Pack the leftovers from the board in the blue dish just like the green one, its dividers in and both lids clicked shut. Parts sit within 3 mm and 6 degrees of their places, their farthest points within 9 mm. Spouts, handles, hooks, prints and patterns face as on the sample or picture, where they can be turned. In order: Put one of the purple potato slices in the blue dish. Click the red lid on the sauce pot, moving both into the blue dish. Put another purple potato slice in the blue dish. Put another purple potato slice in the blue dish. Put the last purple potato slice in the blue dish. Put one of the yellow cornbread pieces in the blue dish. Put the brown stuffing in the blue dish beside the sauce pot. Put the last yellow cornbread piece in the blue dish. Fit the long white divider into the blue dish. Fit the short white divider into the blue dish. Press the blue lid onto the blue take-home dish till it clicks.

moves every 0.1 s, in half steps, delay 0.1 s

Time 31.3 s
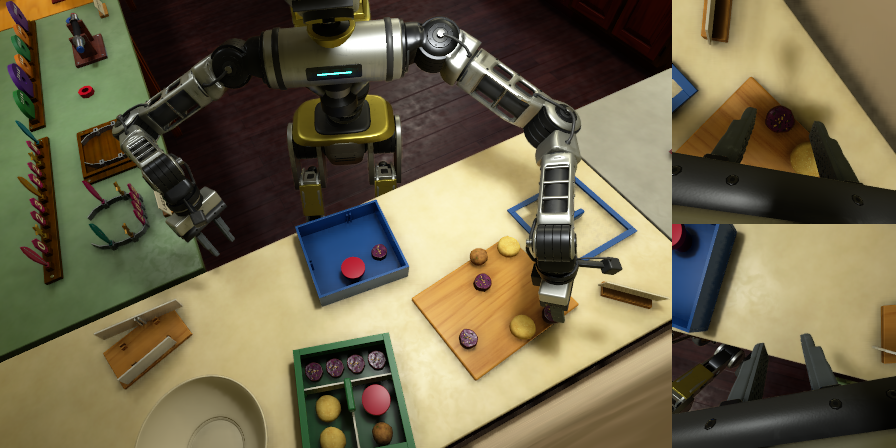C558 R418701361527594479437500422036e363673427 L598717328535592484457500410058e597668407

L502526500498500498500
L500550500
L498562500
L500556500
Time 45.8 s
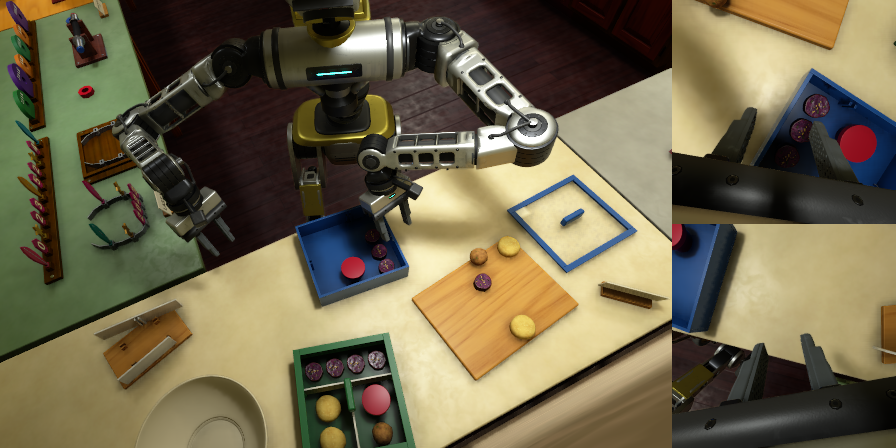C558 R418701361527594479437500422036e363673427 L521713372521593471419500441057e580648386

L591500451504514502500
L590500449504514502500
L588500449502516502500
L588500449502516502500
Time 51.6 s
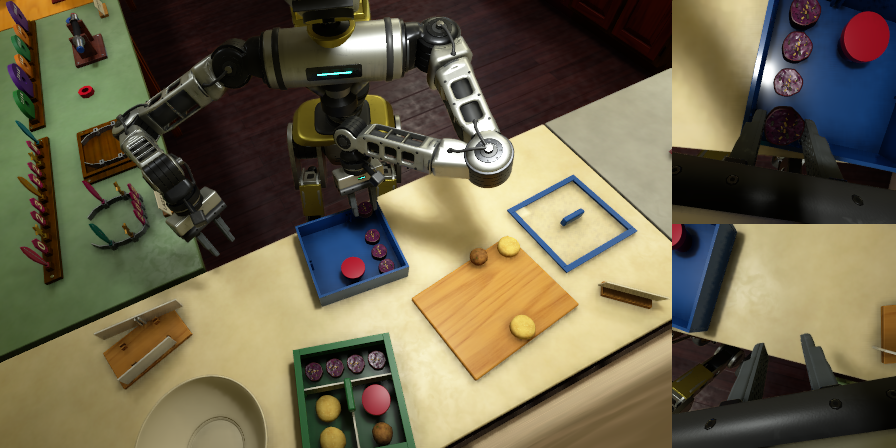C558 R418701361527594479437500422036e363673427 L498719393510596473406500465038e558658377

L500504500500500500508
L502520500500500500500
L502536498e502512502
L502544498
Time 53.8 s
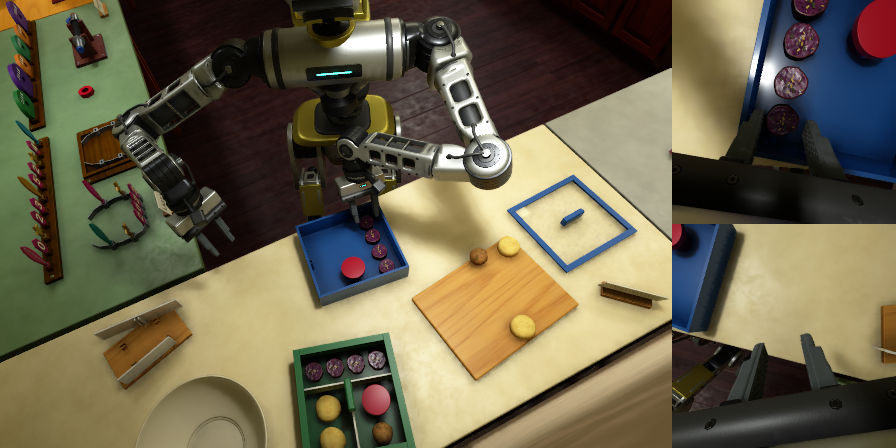C558 R418701361527594479437500422036e363673427 L499721392510596472406500466043e560656378

L559462435500500500527e590458527
L573486426e597470541
L579496428e594474549
L585500434500498500500
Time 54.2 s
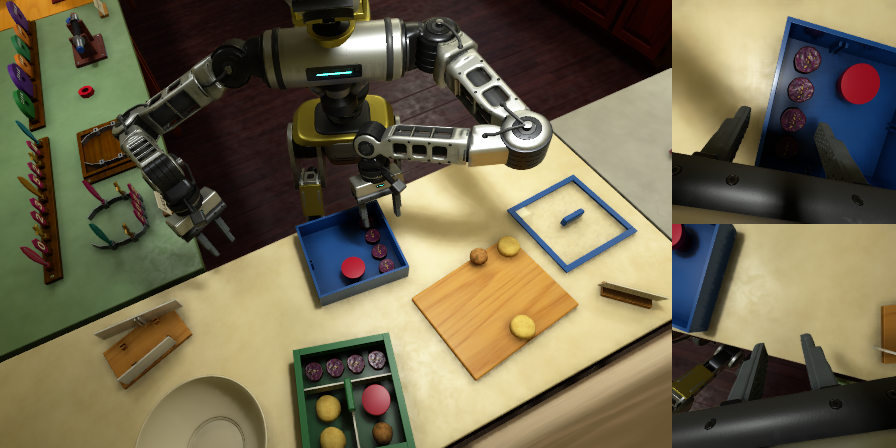C558 R418701361527594479437500422036e363673427 L512713379510596473406500466070e580648386

L590500439
L596500449
L599500459
L604500470
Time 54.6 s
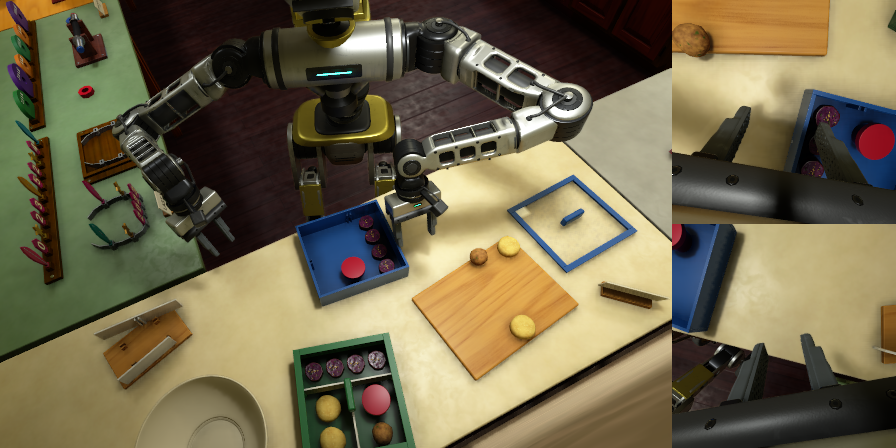C558 R418701361527594479437500422036e363673427 L535713366510596473406500465070e598646401

L605500480
L608500490500498498500
L608500500e547492589
L607500510
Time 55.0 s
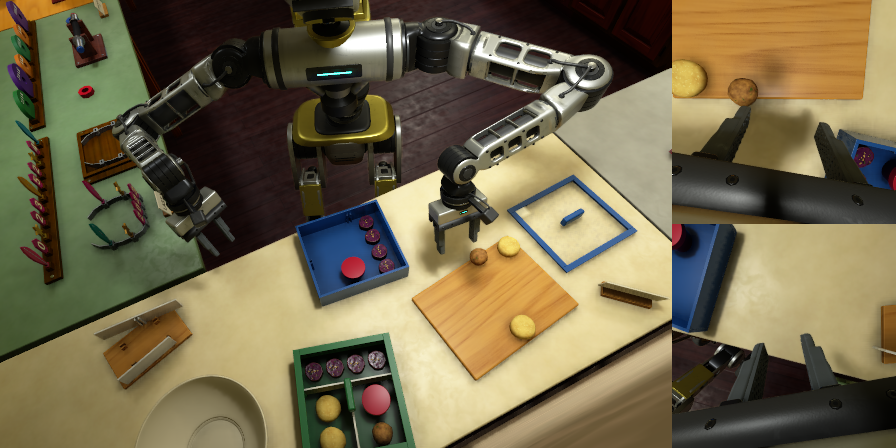C558 R418701361527594479437500422036e363673427 L555713363510596473407500465070e609645420

L606500518
L602502527500498500500
L594506529
L572516525
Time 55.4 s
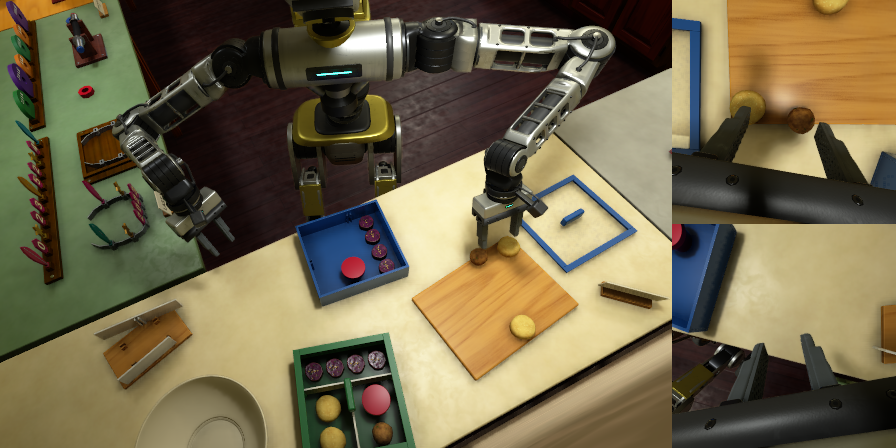C558 R418701361527594479437500422036e363673427 L578713368510596473407500464070e615646441

L545524515
L521518506
hold
hold
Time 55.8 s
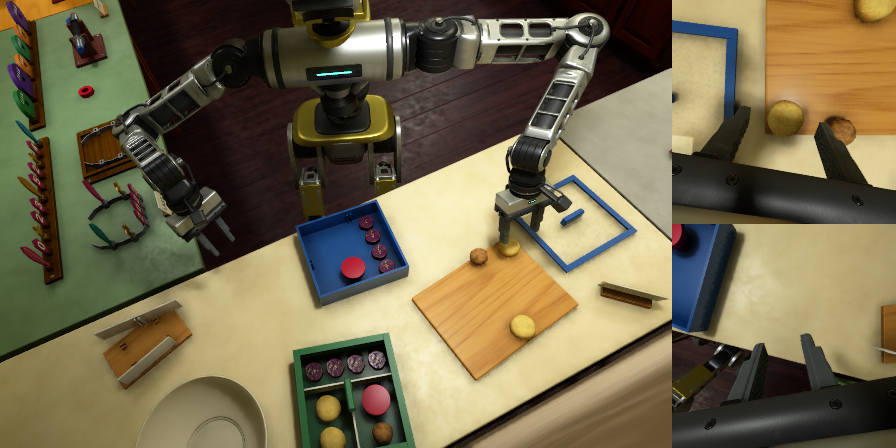C558 R418701361527594479437500422036e363673427 L586717370510596473407500464070e615646446

hold
L494510500
L490520501
L488532501
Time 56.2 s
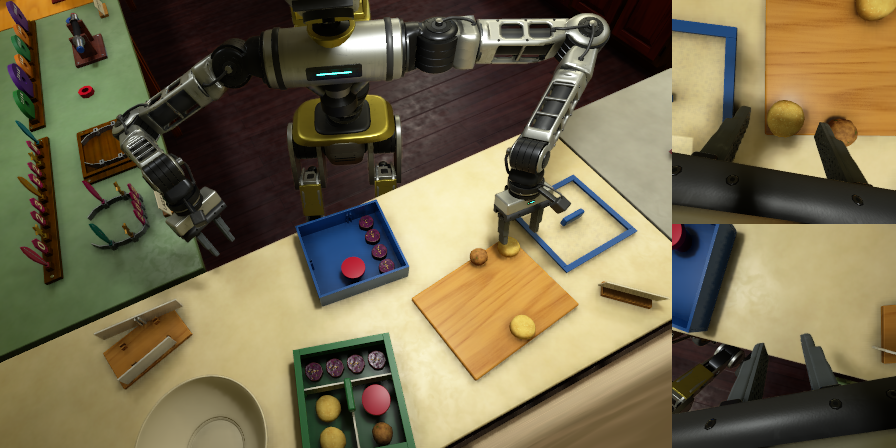C558 R418701361527594479437500422036e363673427 L585719371511596473407500464070e615646445

L492540501
L496548500
L498552500500500500488
L498542500
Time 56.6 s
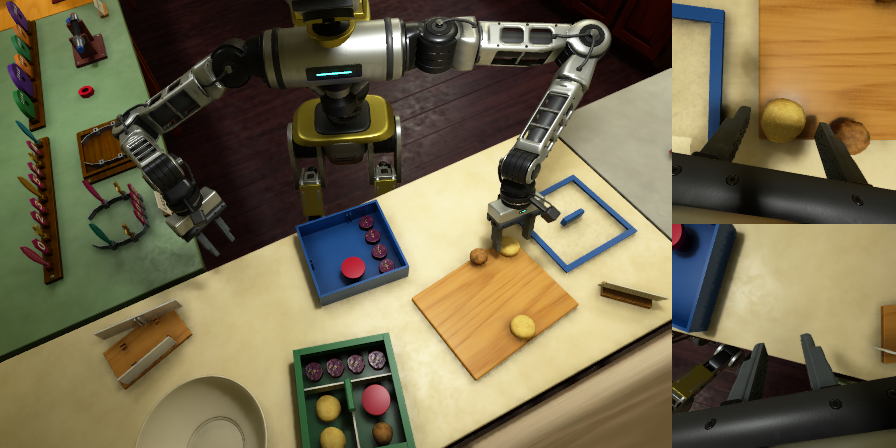C558 R418701361527594479437500422036e363673427 L584729371511596473407500464064e614648441

L500526500
L500510500
hold
hold
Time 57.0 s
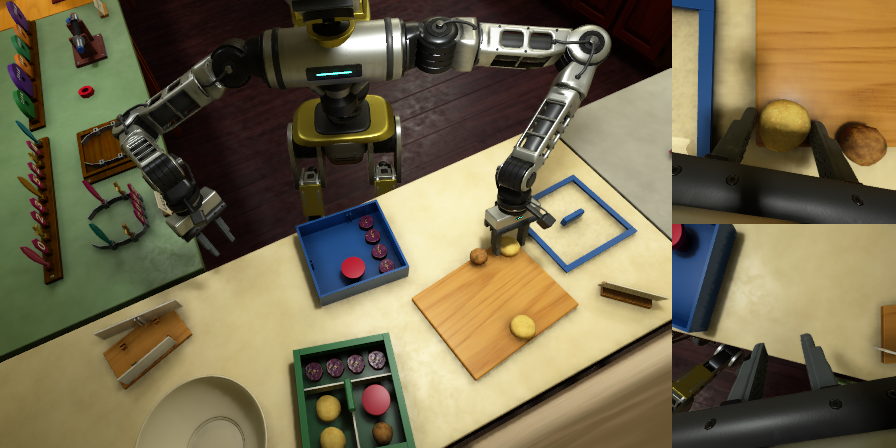C558 R418701361527594479437500422036e363673427 L584732371511596473407500464058e614648439

hold
hold
L500500500500500500497
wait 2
L500500500500500500497
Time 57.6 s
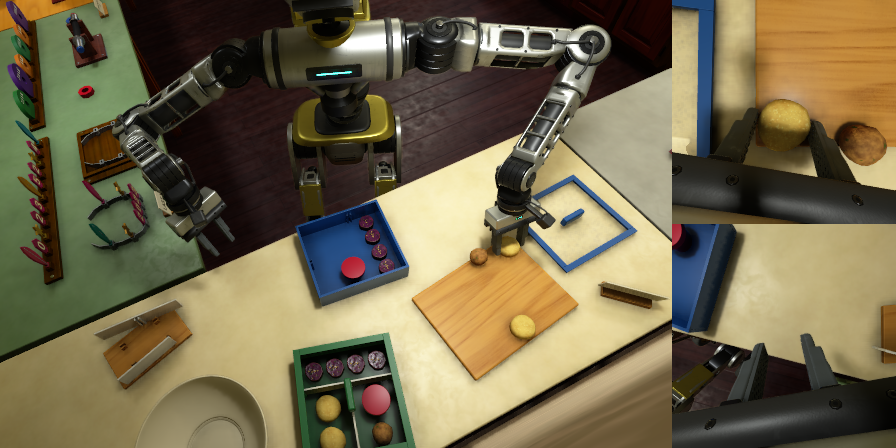C558 R418701361527594479437500422036e363673427 L584732371511596473407500464055e614648439

hold
L500500500500500500497
hold
hold
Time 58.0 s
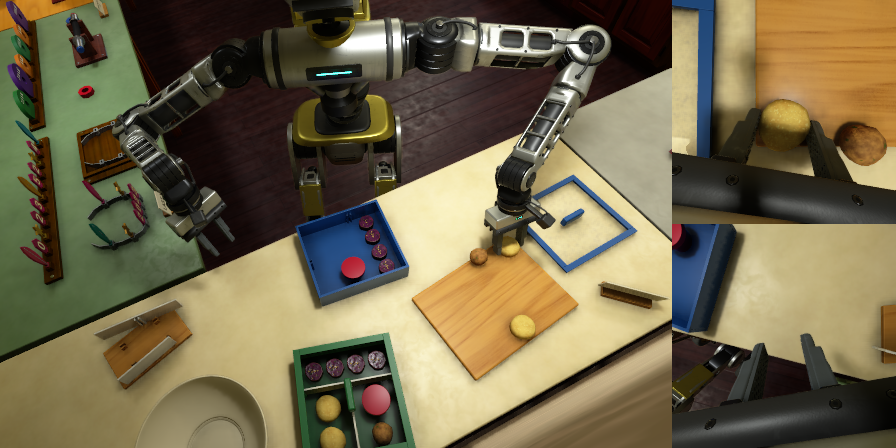C558 R418701361527594479437500422036e363673427 L584732371511596473407500464050e614648439

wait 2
L500470500500502500500
L494440498500506500500
L473422494500512500500
L451422490500516500500
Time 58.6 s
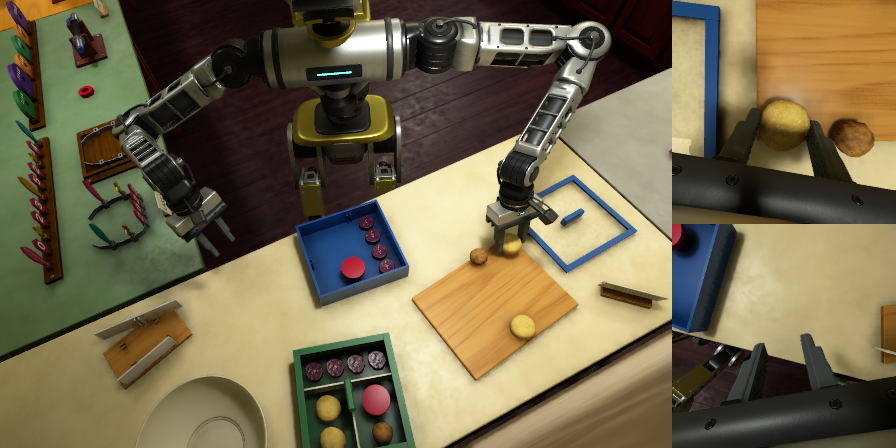C558 R418701361527594479437500422036e363673427 L583724370510596473406500466050e615647442

L425448484500516500500
L402478481500514500500e488494421
L392496482500514500500e479492403
L391500486500514500500
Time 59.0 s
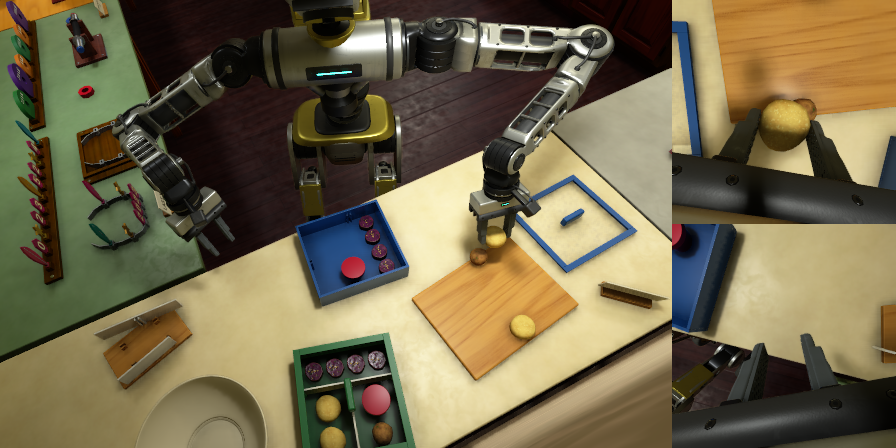C558 R418700361527594479437500422036e363673427 L565715367507596472403500478050e612646428

L389502492500514500500
L390500498500514500500
L390500502500516502500e445502408
L390500508500516502500e439500412
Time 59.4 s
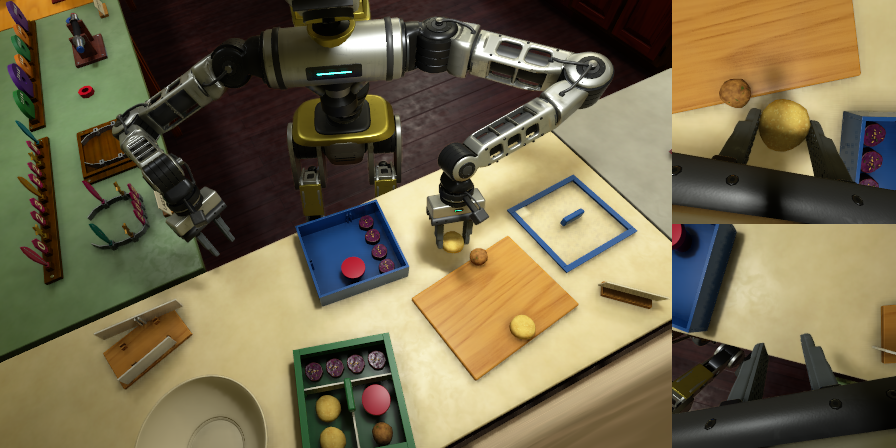C558 R418701361527594479437500422036e363673427 L542715366504596471401501488050e602646407

L391500514500514500500e429500413
L391500518500514500500
L393500522500514502500
L394500528500516502500
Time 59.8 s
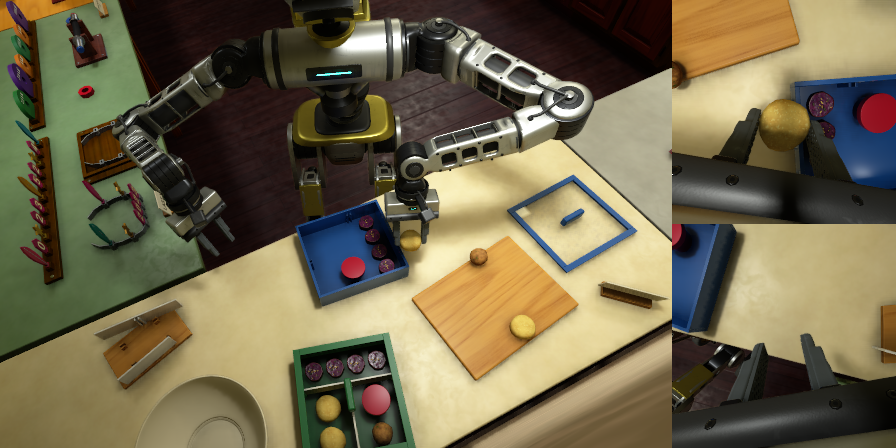C558 R418701361527594479437500422036e363673427 L518715369501596471400500499050e586648390

L396500534500516500500
L397500538500514500500e402510449
L401500541500514500500e397506458
L407506543500514500500
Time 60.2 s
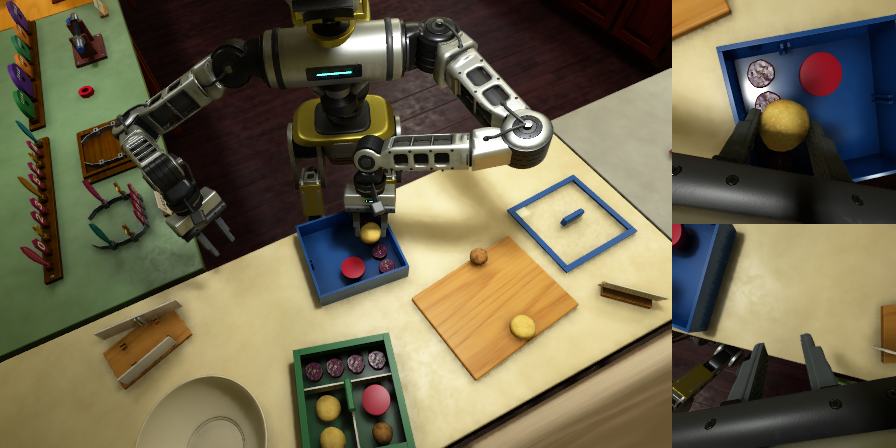C558 R418700361527594479437500422036e363673427 L495715376497596471401500510050e564650378

L430516533500512502500
L457522521500510502500
L483518509
L494508502
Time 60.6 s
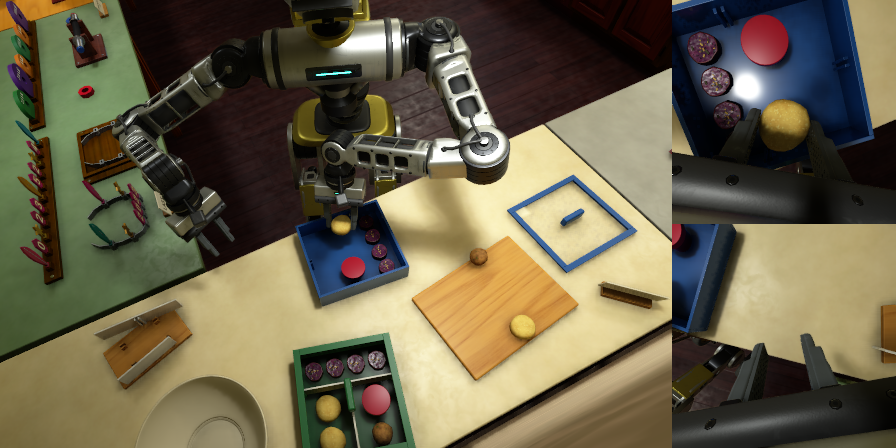C558 R418701361527594479437500422036e363673427 L482718382495596472402500518050e553654376

hold
hold
L502520500
L502542498500502500500
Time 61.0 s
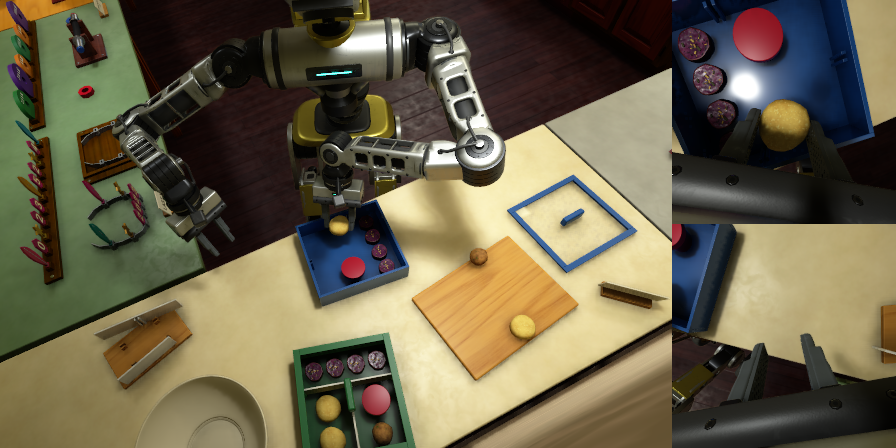C558 R418701361527594479437500422036e363673427 L482719382494596471402500518050e553655376

L500556498
L500558500
L500546502
L500530500
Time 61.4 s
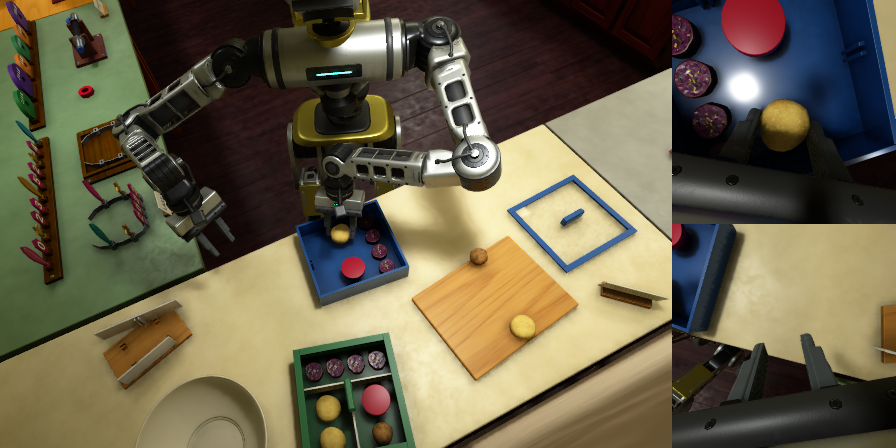C558 R418701361527594479437500422036e363673427 L482731382494596472402500519050e552662377

L500516500e496504500
L500510500500500500511e496496498
Le498500500
hold
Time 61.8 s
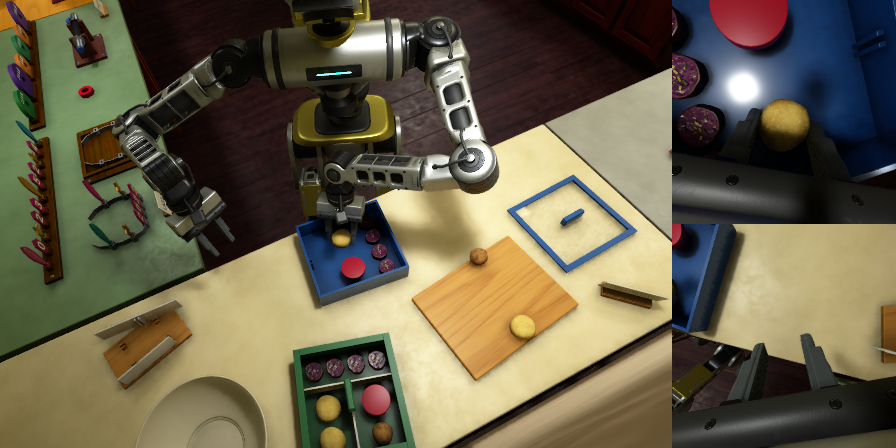C558 R418701361527594479437500422036e363673427 L482734382494596471402500519061e552662377

hold
hold
hold
L500472502
L502440500
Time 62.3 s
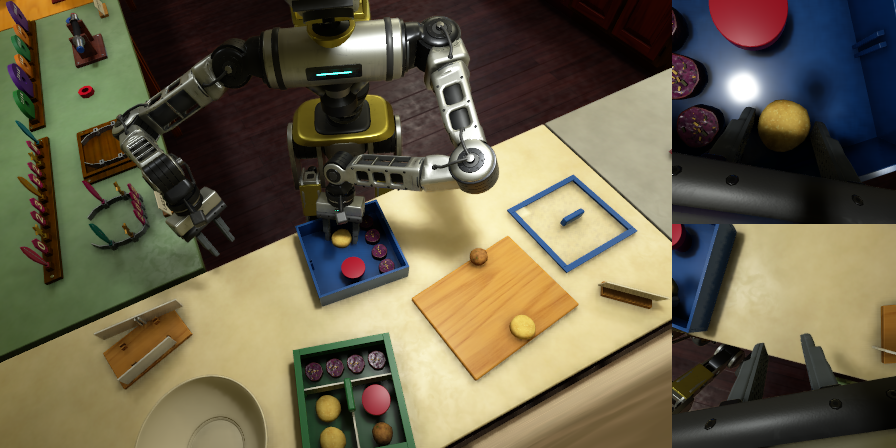C558 R418701361527594479437500422036e363673427 L482734382495596472402500519061e552661377

L508416495498498500500
L519408491498496500500e524442496
L547428478498494500500e553448506
L576456466e586464522
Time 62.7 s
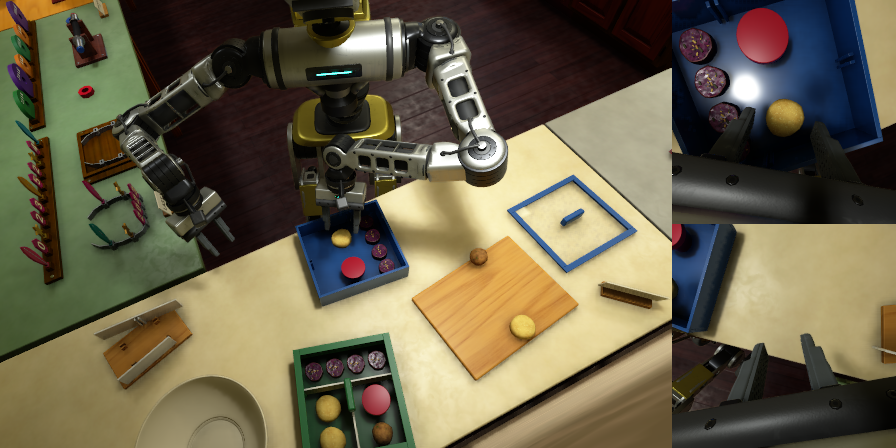C558 R418701361527594479437500422036e363673427 L485716381494595470402500517061e559650377

L593480461500496500500e603474534
Re498498500 L599494461498496500500e608482546
L601500462498496500500e607486558
L604500466498496500500
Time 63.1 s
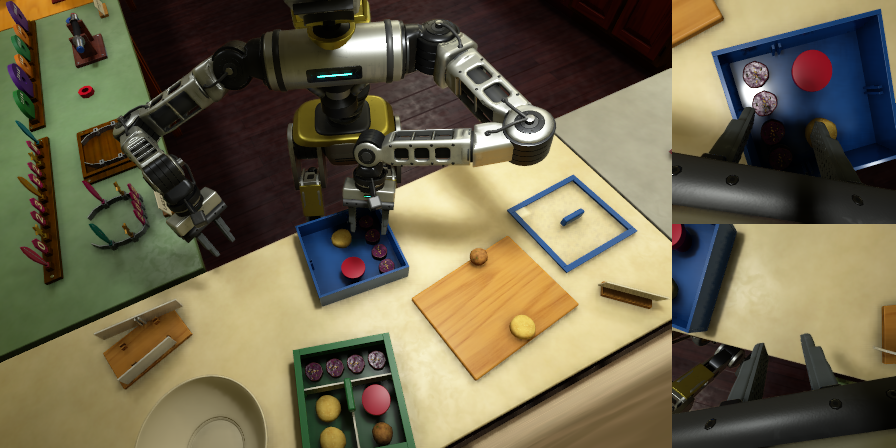C558 R418700361527594479437500422036e363673427 L505712373495595469401500514061e582646387

L604502472498496500500
L604502474498496498500
L605500478498496498500
L605500482500496500500
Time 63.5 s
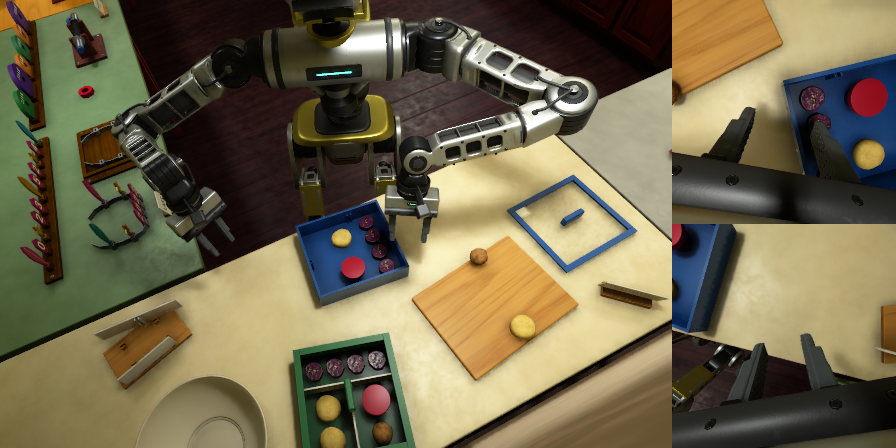C558 R418701361527594479437500422036e363673427 L528712367496595468401500511061e600645404

L607500486500496500500
L607500488498496500500
L606500492498496498500
L600504495498496498500
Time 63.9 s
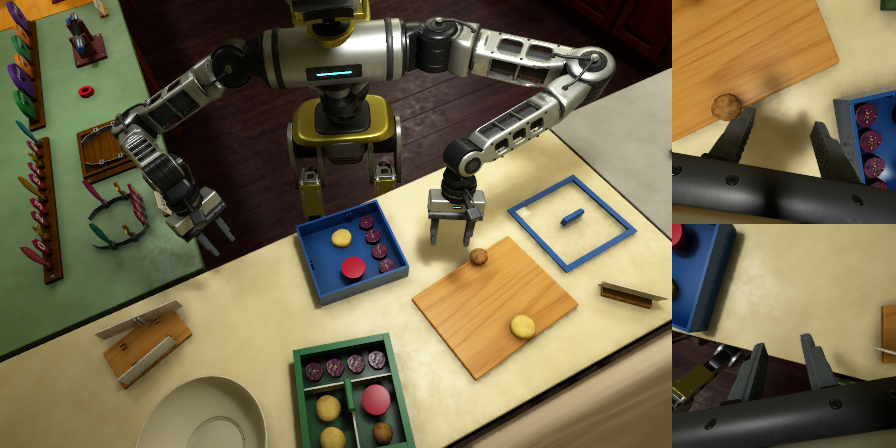C558 R418701361527594479437500422036e363673427 L551712364497594467400499509061e611646425

L574516497498496500500
L544526499
L520520501
L508508499500498498500
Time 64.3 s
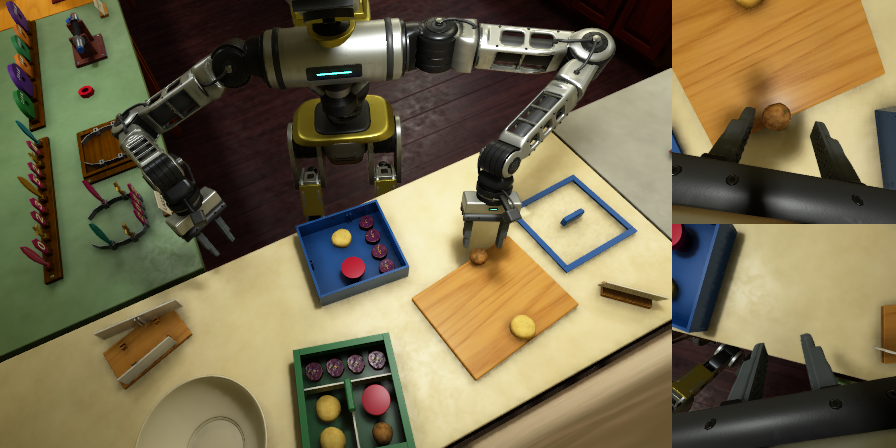C558 R418701361527594479437500422036e363673427 L565716363497594466400499507061e613646434

hold
L498500500
L498504500
L498526500
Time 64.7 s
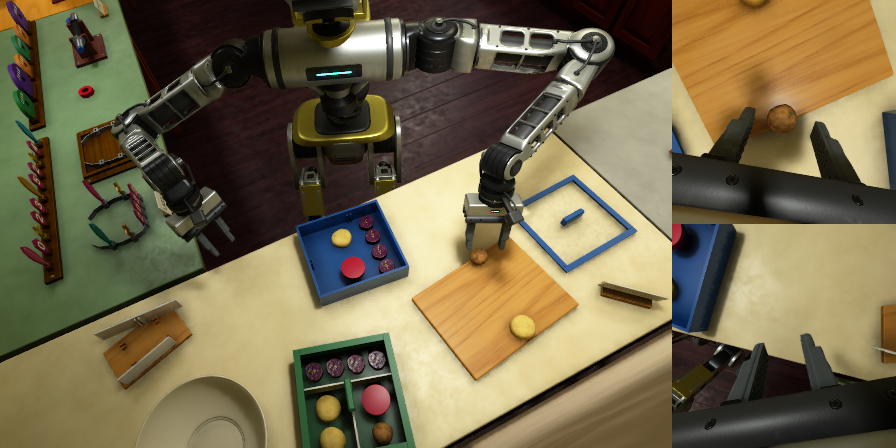C558 R418701361527594479437500422036e363673427 L565716363498594466400500506061e613647433

L496550500e499502482
L498558500
L500554498500502500487
L500542502
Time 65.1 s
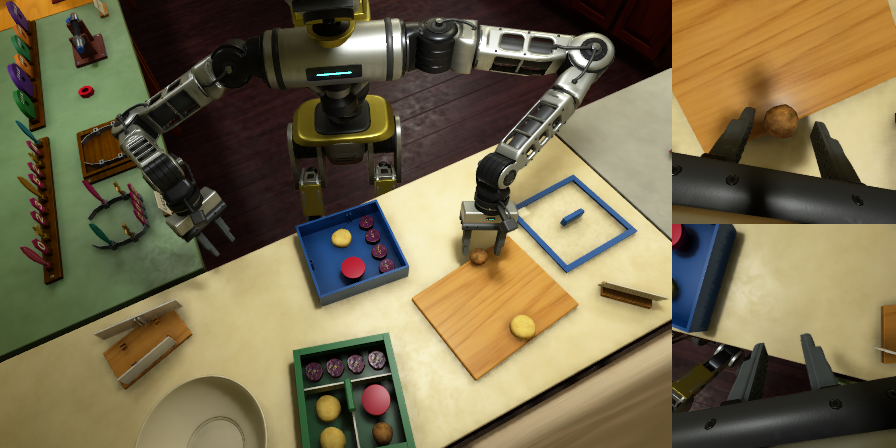C558 R418701361527594479437500422036e363673427 L565726363498594466400500506061e612648429

L500524500
L500510500
hold
hold
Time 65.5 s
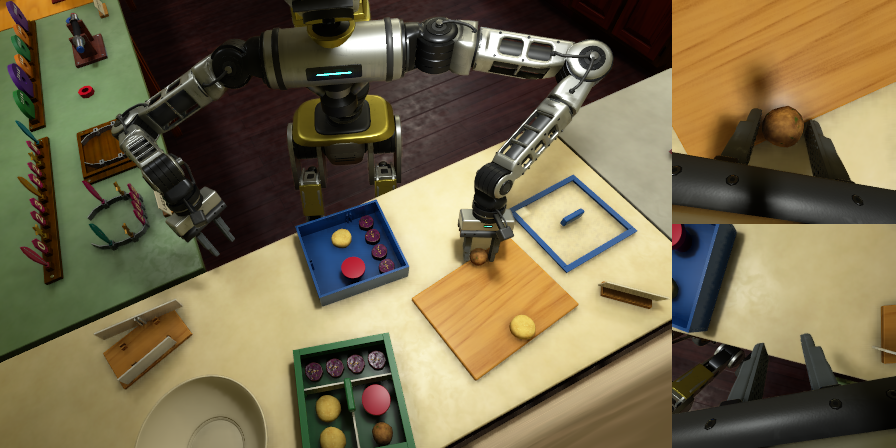C558 R418701361527594479437500422036e363673427 L565731363498594466400500507048e612649428

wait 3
L500500500500500500497
L500500500500500500496
hold
L500500500500500500497
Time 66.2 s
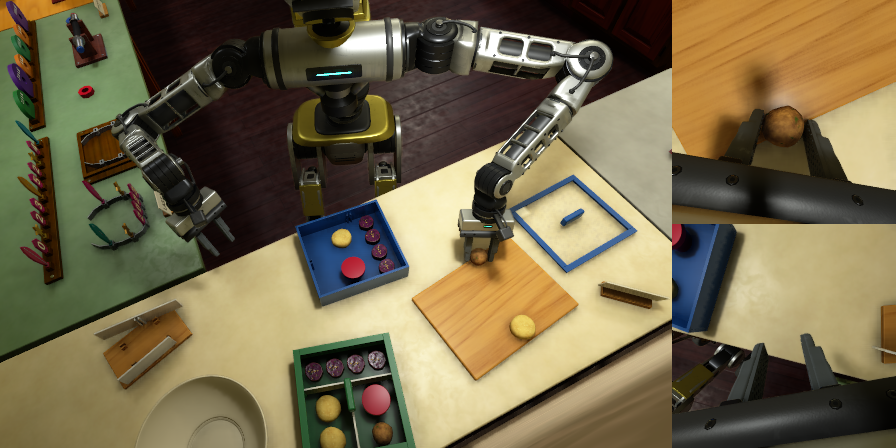C558 R418701361527594479437500422036e363673427 L565731363498594466400500507044e612649428

hold
hold
hold
L500500500500500500497
L500500500500500500496
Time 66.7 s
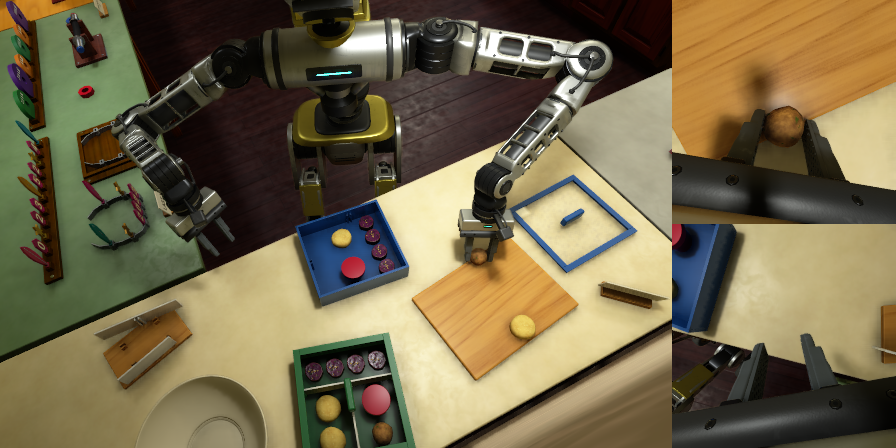C558 R418701361527594479437500422036e363673427 L565731363498594466400500507040e612649428

hold
hold
L498474500500504500500
L492446499500508500500
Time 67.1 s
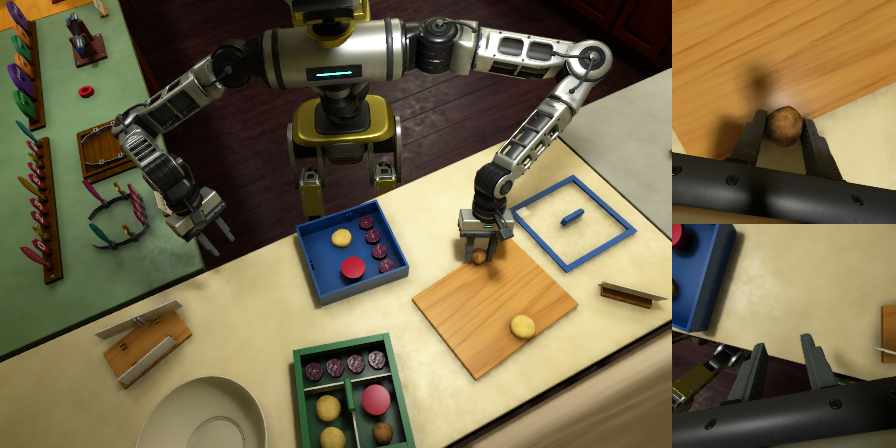C558 R418701361527594479437500422036e363673427 L564729363497594466400500508037e612649429

L470426496500518500500
L460438495500520500500
L474468498500512500500
hold
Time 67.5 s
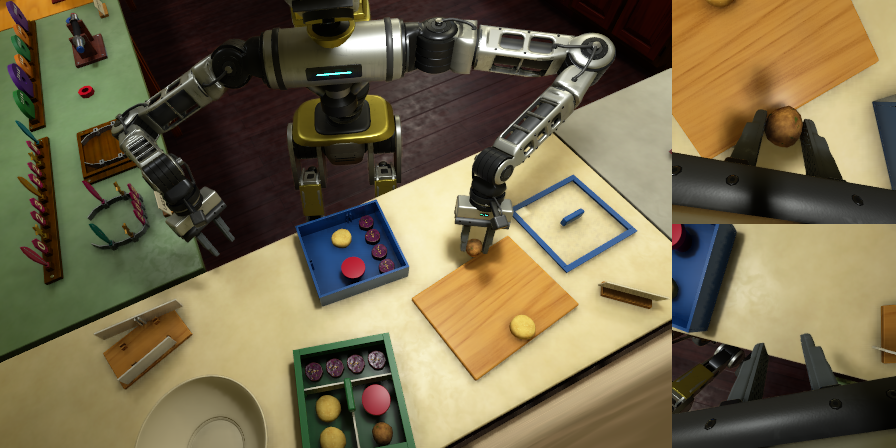C558 R418701361527594479437500422036e363673427 L558717363494594467402500519037e612646429

hold
L492476499500504500500
L480452497500510500500
L448454496500518500500
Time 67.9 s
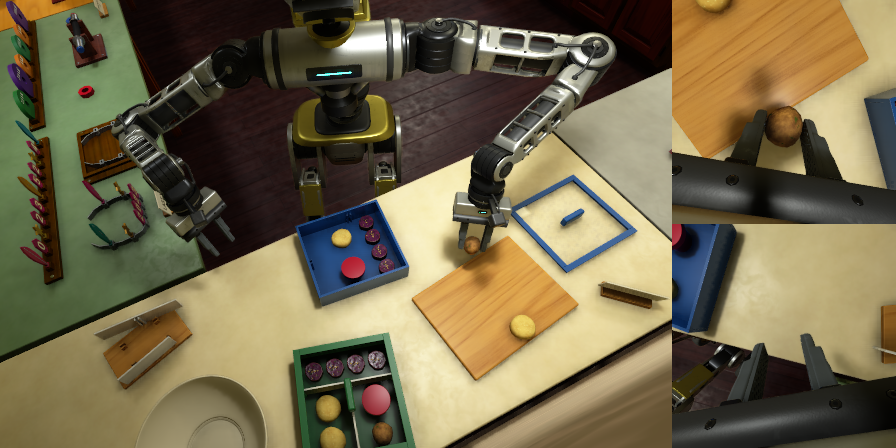C558 R418701361527594479437500422036e363673427 L556712362492594467402500522037e612645429

L417472492500524500500
L399490487500526500500
L395502488500524500500e453494407
L395506488500522500500e447494408
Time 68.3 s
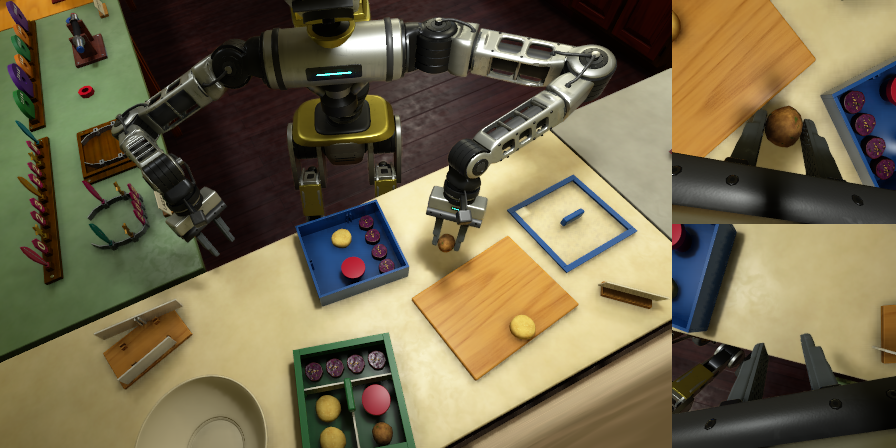C558 R418701361527594479437500422036e363673427 L536709360487594469408500539037e605644412

L395506488500522500500e437498410
L395508490500522500500e436502419
L395508488500522502500e430506425
L395508488500522502500e425508431
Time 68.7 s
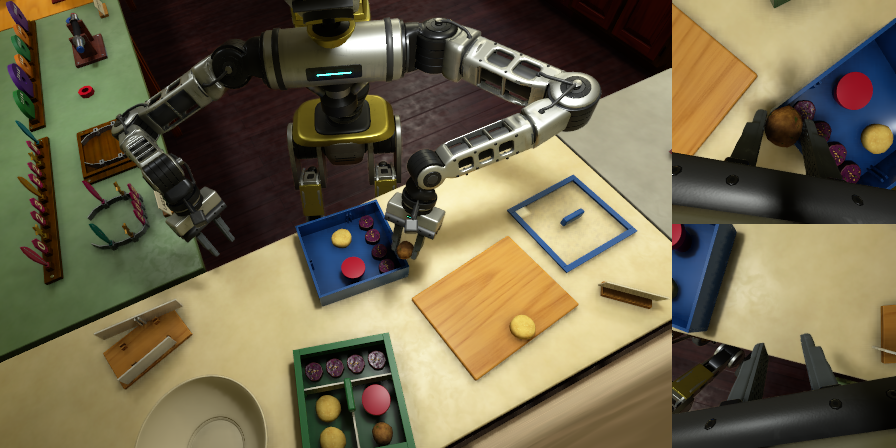C558 R418701361527594479437500422036e363673427 L514711358482594471416500554037e591644394

L395508490500522500500e419506438
L395508490500522500500e414508444
L395508488500522500500e416508452
L399510489500526502500e413512460
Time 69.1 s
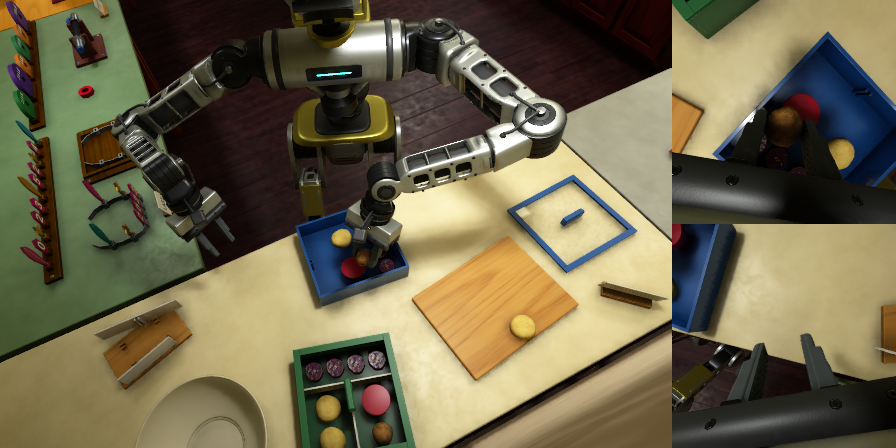C558 R418701361527594479437500422036e363673427 L491713355478594475426500567037e573646382

L405516491498526502500e422514470
L427522493498520502500
L456526495500512500500
L480516497
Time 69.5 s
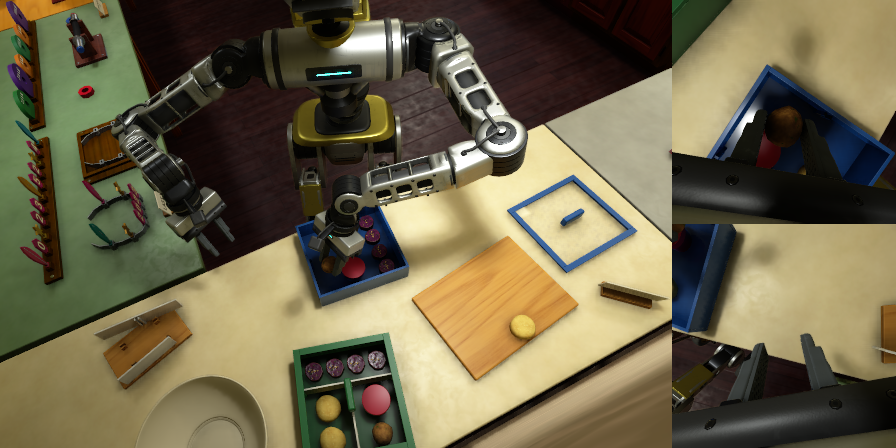C558 R418701361527594479437500422036e363673427 L475717354474594479437500577037e559649377

hold
hold
L502500500
hold
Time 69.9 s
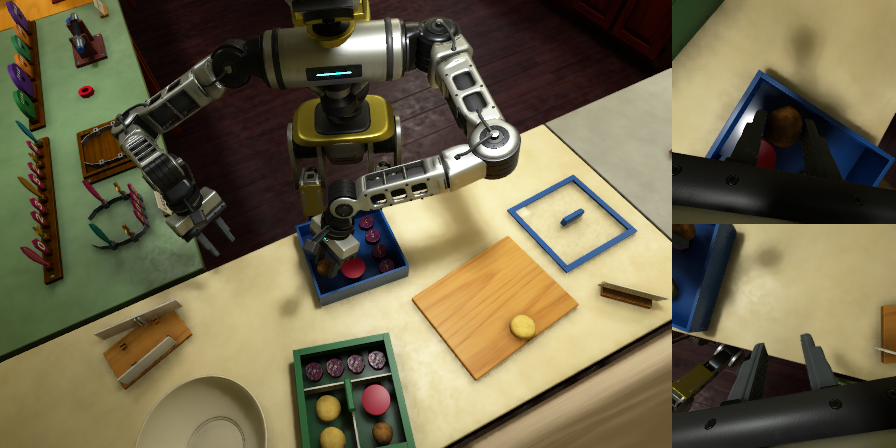C558 R418701361527594479437500422036e363673427 L474718353474594479437500578037e558650377

hold
L502522500
L502544498
L500556498
L500556500
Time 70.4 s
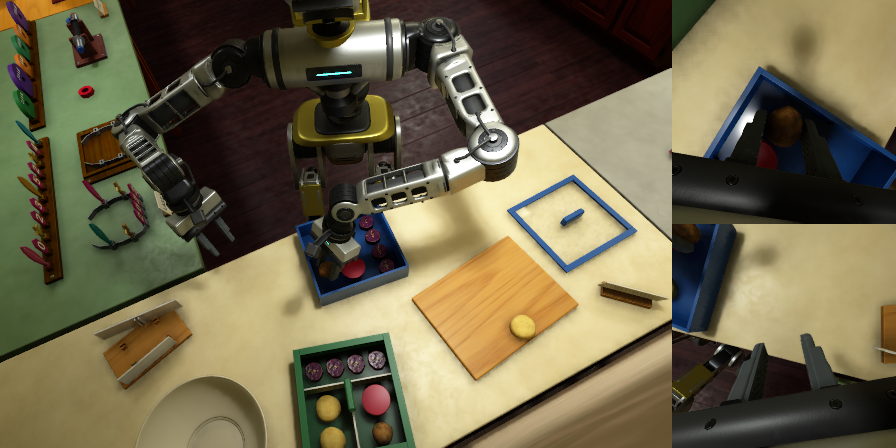C558 R418701361527594479437500422036e363673427 L474724353474594479437500578037e557654377

L500546502
L500530500
L500516500
L500508498498500500512
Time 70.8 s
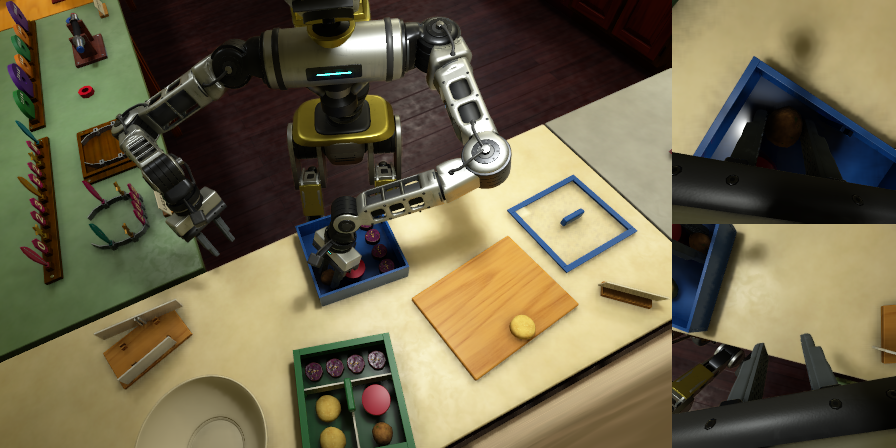C558 R418701361527594479437500422036e363673427 L474733353474594479437500578037e556659377

hold
L500502500
hold
hold
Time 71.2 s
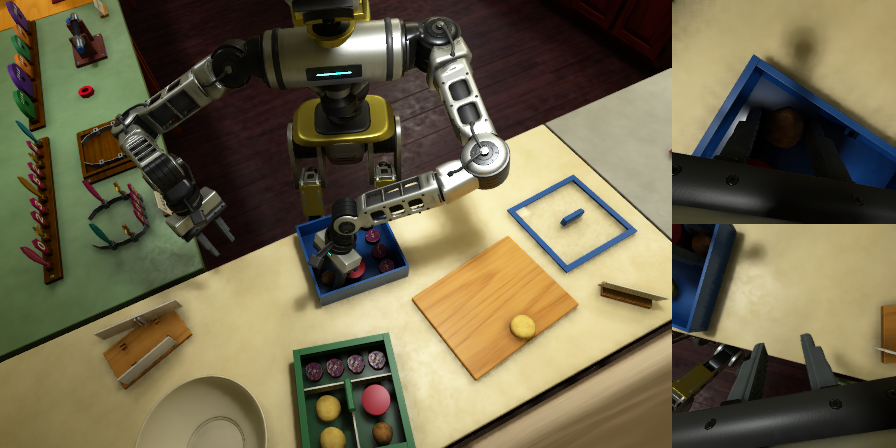C558 R418701361527594479437500422036e363673427 L474733353474594478437500578049e556659377

hold
L500472500
L502442500
L514420495500494500500e522448498
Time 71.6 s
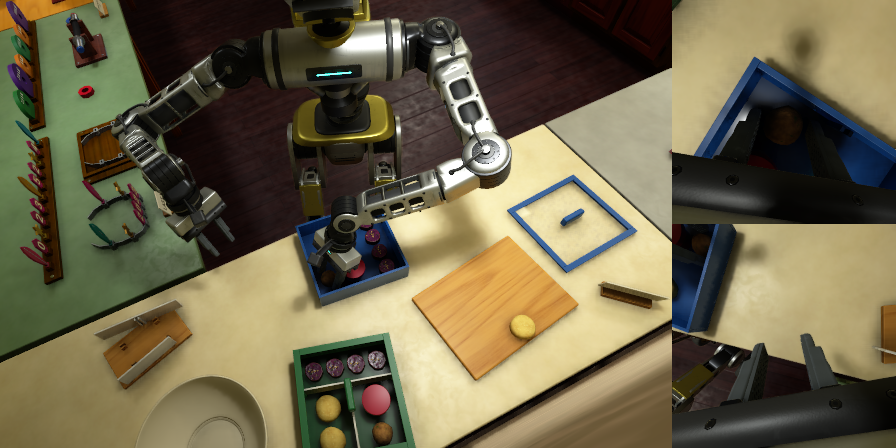C558 R418701361527594479437500422036e363673427 L474727353474594478437501578049e557656377

L531416490500488502500
L559434482500480502500
L584462474500476500521
L600484469500476500500
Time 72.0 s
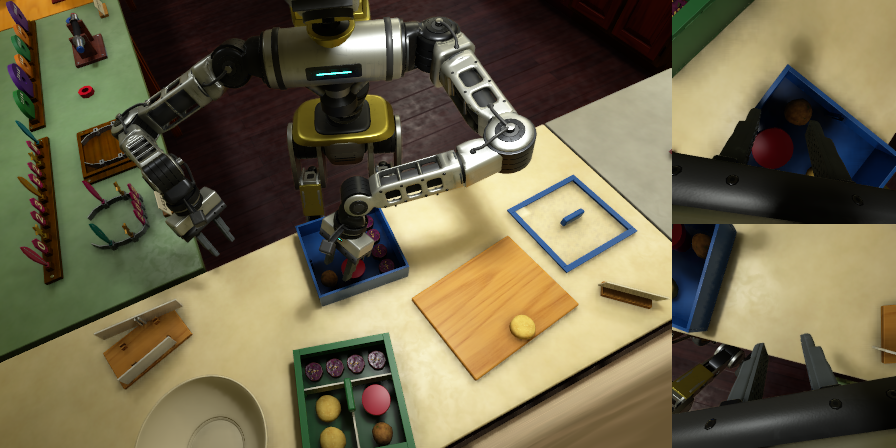C558 R418701361527594479437500422036e363673427 L486714349476594474427500568064e568647380

L602496468498478500500
L602500468498478500500e571490539
L604500466500478500500
L604500466500480500500
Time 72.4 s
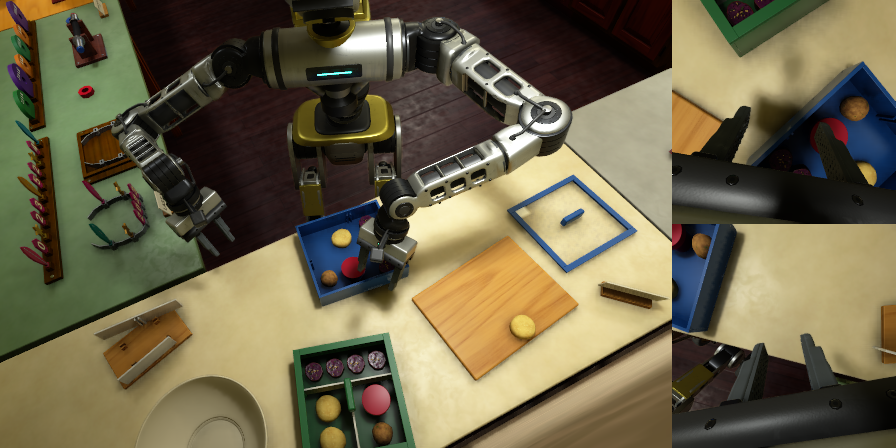C558 R418701361527594479437500422036e363673427 L509713342480593470417500555070e584646388

L602500468498480500500
L602500470498480500500
L602500468500480500500
L604502468500480500500
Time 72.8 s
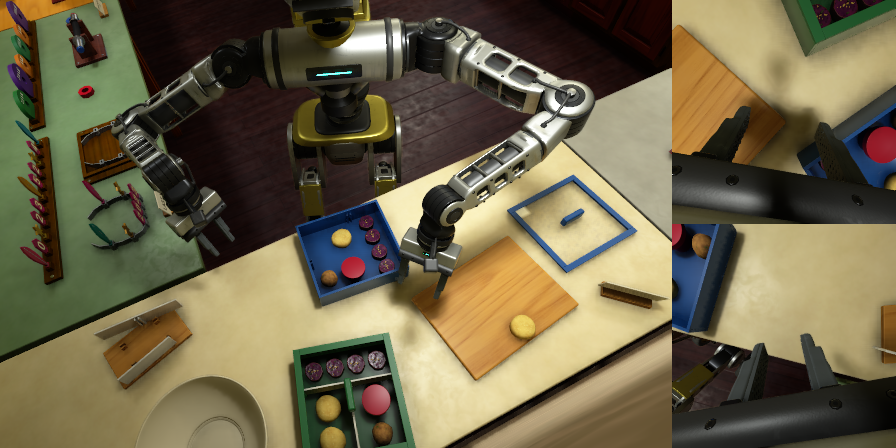C558 R418701361527594479437500422036e363673427 L531713336484593467409500542070e595646398

L602500468498480500500e533492536
L602500468498478500500
L602498468498478500500
L604500468500480500500
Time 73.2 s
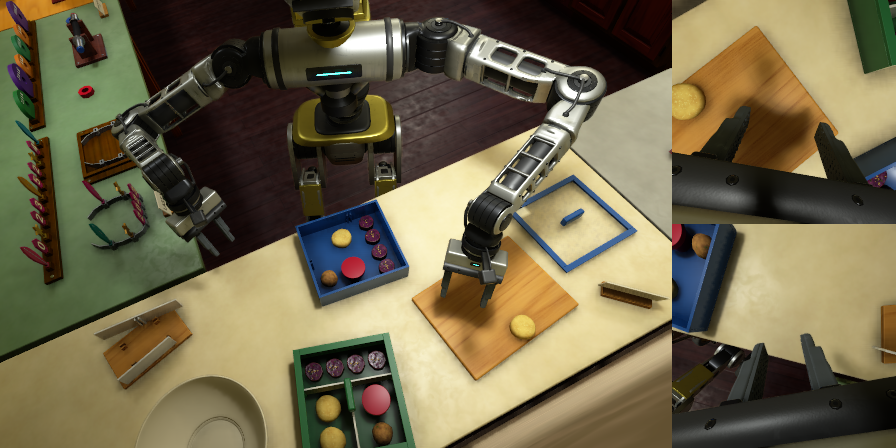C558 R418701361527594479437500422036e363673427 L553713329490593464404500528070e601646405

L602500468498480500500
L600504469498478500500
L596510473498476500500
L573516479498482500500
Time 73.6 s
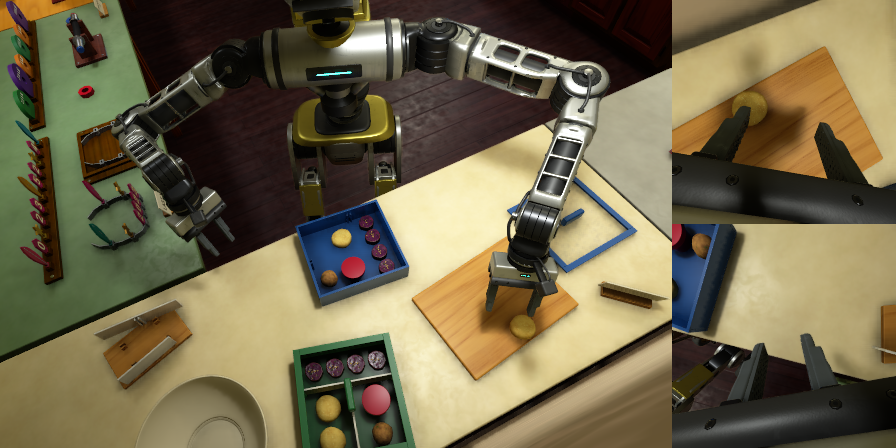C558 R418701361527594479437500422036e363673427 L575714323495592461401500512070e603647409

L545522487500488500500
L521516492
hold
hold
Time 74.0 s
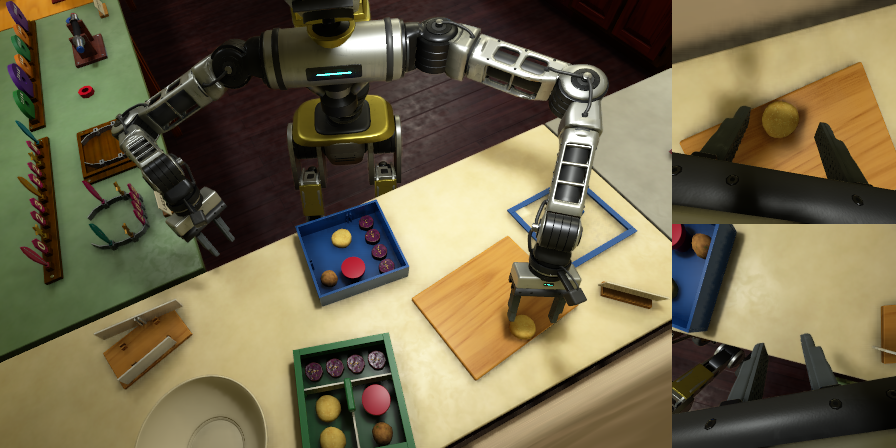C558 R418701361527594479437500422036e363673427 L581717321497592461400499507070e603648409

hold
hold
L500526500
L498552500
L498564500500498500500e491516491
